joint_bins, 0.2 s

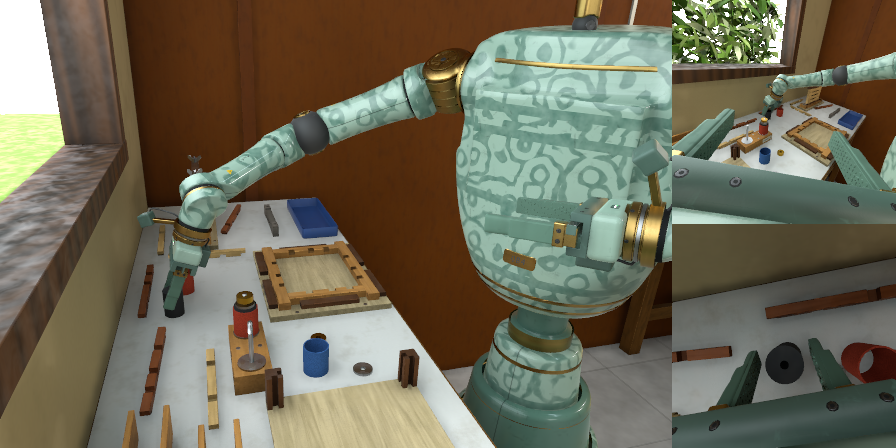R joints 57 53 -65 66 -141 68 23, 570 -487 42, 33 -16 -93, -43 -90 0, 56. L joints 15 25 -3 128 -106 81 -69, 388 92 326, 19 -98 -7, -98 -19 -9, 110. Torso joints 378. Base. Camera 937 360 527, -64 -68 -36, -73 68 2

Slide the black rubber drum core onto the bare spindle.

127 125 128 122 129 124 127 130 128 128 128 128 128 128 128 255 128 128 128 128
